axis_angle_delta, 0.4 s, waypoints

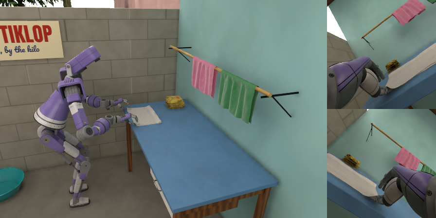R 535 -165 836, 74 0 -67, 67 0 74, 22, tips 15 29 125, 21 65 125, 4 65 125, -13 66 122. L 536 160 836, 75 0 -67, -67 0 -75, 22, tips 15 -28 125, 21 -65 125, 4 -65 126, -12 -65 122. Base. Camera 118 -1976 1804, 32 85 -42, 94 -34 3

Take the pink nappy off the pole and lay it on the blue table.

right position: -2.7 0.0 0.4; gripper: 2.6; thumb: 0.0 -0.2 0.0; index: 0.0 0.2 0.0; middle: 0.0 0.2 0.0; ring: 0.0 0.2 0.0
left position: -2.7 0.0 0.4; rotation: 0.44 0.52 0.73 0.1; gripper: 2.5; thumb: 0.0 0.1 0.0; index: 0.0 -0.2 0.0; middle: 0.0 -0.2 0.0; ring: 0.0 -0.2 0.0
